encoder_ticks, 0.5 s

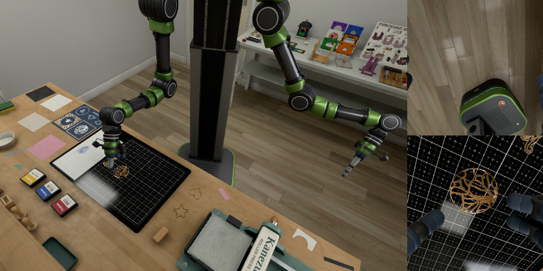R joints 21 -3 108 17 -68 153, 484 -342 68, 0 0 -100, -100 -8 0, 61, tips 0 -40 138, 12 39 139, -12 39 139. L joints 72 30 66 39 -108 76, 311 716 87, 1 1 -100, 76 -64 0, 126, tips 0 75 145, 12 -74 147, -12 -74 147. Torso joints 637. Base. Camera 1044 96 898, -70 -8 -71, -15 99 4
2286,2009,3278,2242,1271,3794,61,0,-40,138,12,39,139,-12,39,139,2869,2389,2799,2494,818,2911,126,0,75,145,12,-74,147,-12,-74,147,637,0,0,2048

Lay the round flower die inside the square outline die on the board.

2287,2003,3229,2251,1323,3775,61,0,-39,138,12,38,139,-12,39,139,2869,2389,2799,2494,818,2912,126,0,75,145,12,-74,147,-12,-74,147,637,0,0,2048
